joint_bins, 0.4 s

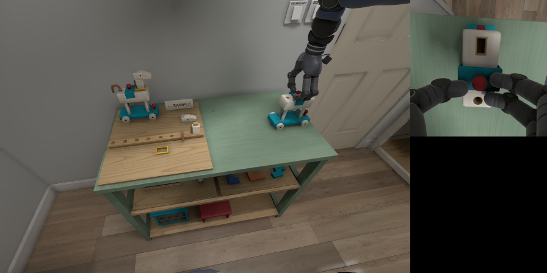R joints 129 45 -134 100 -72 23 -50, 776 -403 157, 1 -1 -100, -99 -15 -1, 25, tips 0 -26 159, 15 25 161, -15 19 160. Torso joints 534. Camera 136 -8 589, 68 -1 -73, -2 -100 0

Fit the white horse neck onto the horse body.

129 128 128 128 127 129 128 45 128 128 128 128 128 128 128 128 128 128
